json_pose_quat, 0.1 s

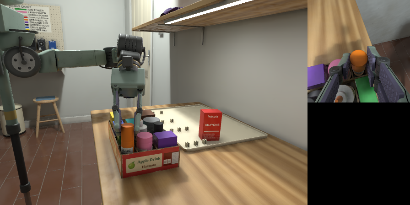R 552 -416 915, -14 -70 -70, -98 19 1, 28. Base. Camera 495 -831 1082, 26 93 -26, 96 -27 2
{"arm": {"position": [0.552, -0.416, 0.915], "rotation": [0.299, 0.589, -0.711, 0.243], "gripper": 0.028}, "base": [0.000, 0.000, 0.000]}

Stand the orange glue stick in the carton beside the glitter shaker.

{"arm": {"position": [0.552, -0.416, 0.910], "rotation": [0.298, 0.589, -0.711, 0.243], "gripper": 0.019}}
